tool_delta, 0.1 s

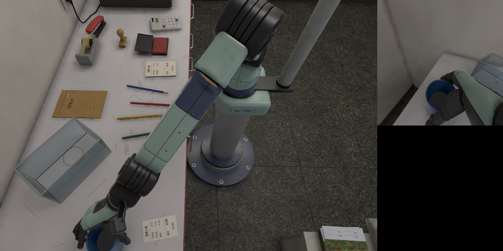R -218 654 26, 2 85 -53, -100 0 -4, 96, tips 15 -12 123, 21 106 124, 4 106 125, -13 107 122, -28 104 102. Camera 1529, 0 87 50, 100 0 0

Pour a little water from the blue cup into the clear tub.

R500500500500500500485t500511501i500489501m500488500r500488500l500491504
